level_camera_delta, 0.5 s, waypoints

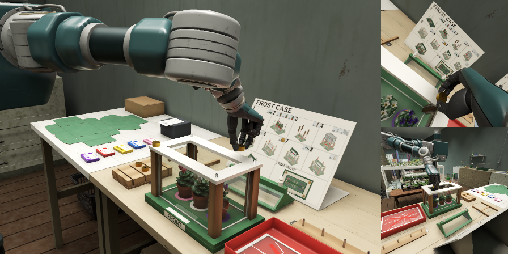R 141 326 866, 0 100 0, 72 0 69, 17, tips 15 31 124, 24 61 126, 6 63 126, -10 43 56, -22 41 51. Base. Camera 565, 0 30 95, 100 -1 0

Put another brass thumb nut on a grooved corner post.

R540507472500492499485t501517494i499491497m500491496r500500500l500500500 B500500500
